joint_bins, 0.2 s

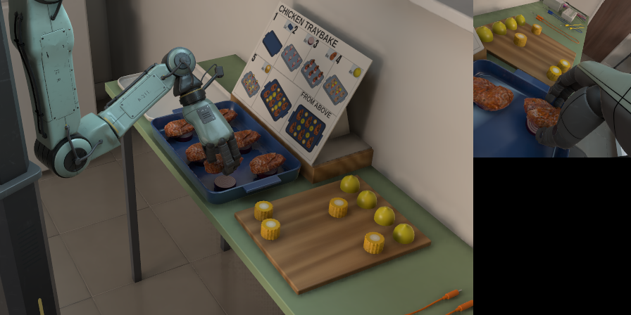R joints 7 -6 120 -41 -109 92, 412 -175 932, 16 -6 -99, -36 -93 0, 49, tips 20 17 149, 31 84 150, 8 86 150, -14 52 67. Torso joints 745. Base. Camera -662 -1079 1900, 64 52 -56, 64 -77 2

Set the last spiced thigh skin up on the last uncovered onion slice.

129 126 123 130 134 132 75 128 128 128 128 128 128 128 128 128 128 128 128 128 128 128 128
